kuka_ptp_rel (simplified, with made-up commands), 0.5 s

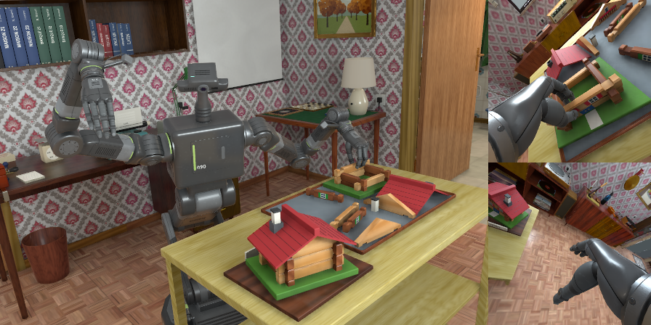R joints 139 60 -66 87 -91 115 -153, 431 -373 1208, 0 0 -100, 100 0 0, 96, tips 15 -12 123, 21 106 124, 4 106 125, -13 107 122, -28 104 102. L joints -23 46 81 121 76 -95 -4, 265 561 880, 8 -1 -100, -98 -20 -8, 14, tips 15 -31 125, 24 -61 125, 6 -61 125, -10 -42 56, -22 -41 51. Torso joints 162. Base. Camera 1613 -444 1445, -89 34 -31, 38 92 -7

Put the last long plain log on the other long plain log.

L: PTP_REL {A1 0.00, A2 0.17, A3 0.17, A4 -0.08, A5 0.11, A6 -0.15, A7 0.05}
L: GRIP(30.3)
L: SET_thumb({thumb_x -0.1, thumb_y 9.5, thumb_z 0.3})
L: SET_index({index_x 0.1, index_y -10.1, index_z 0.1})
L: SET_middle({middle_x 0.1, middle_y -10.2, middle_z 0.2})
L: SET_ring({ring_x 0.5, ring_y 1.5, ring_z 5.6})
L: SET_little({little_x -0.7, little_y 0.2, little_z 2.2})
